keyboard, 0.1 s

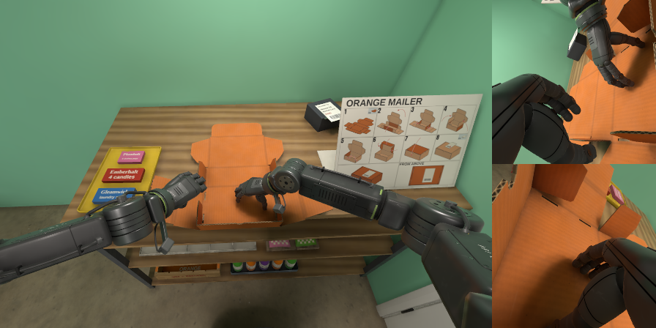R 18 617 367, -1 100 1, -94 -2 34, 75, tips 13 -4 104, 18 83 105, 3 83 105, -11 84 102, -23 83 88. L -139 497 320, -7 87 48, -75 28 -61, 38, tips 12 -13 104, 18 -64 105, 3 -64 105, -11 -65 103, -23 -66 92. Base. Head -3 49. Camera 631, 0 76 65, 100 0 0

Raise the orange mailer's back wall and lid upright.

R> z3 L> a1 w7 k2 e3 x8 thumb 1 -7 -1 index 0 4 -1 middle 0 2 -1
